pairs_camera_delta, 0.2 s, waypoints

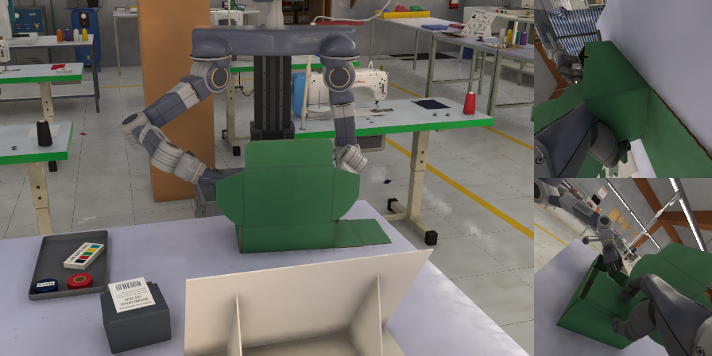R -72 77 1552, 42 88 24, 91 -40 -15, 37, tips 15 24 124, 23 74 125, 6 76 124, -10 40 64, -21 39 58. L 166 131 1572, 12 79 -60, 99 -5 14, 0, tips 18 -39 106, 20 -53 108, 6 -45 63, -10 -43 56, -22 -42 51. Base. Camera 732, 0 -93 -36

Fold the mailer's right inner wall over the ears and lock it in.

R: position x=+10 y=+14 z=+5 rotation rx=+1.6 ry=-6.3 rz=+4.8 grip=+17 thumb thumb_x=+0 thumb_y=-11 thumb_z=+1 index index_x=+1 index_y=+8 index_z=+1 middle middle_x=+0 middle_y=+4 middle_z=+1 ring ring_x=+0 ring_y=+0 ring_z=+1 little little_x=+0 little_y=+0 little_z=+1 | L: position x=-4 y=+8 z=-4 rotation rx=-3.7 ry=+1.5 rz=-0.1 grip=+1 thumb thumb_x=+1 thumb_y=-16 thumb_z=-11 index index_x=+2 index_y=+15 index_z=-11 middle middle_x=+0 middle_y=+1 middle_z=+0 ring ring_x=+0 ring_y=+1 ring_z=+0 little little_x=+1 little_y=+2 little_z=+1 | base forward=+0 left=+0 turn_left=+0.0
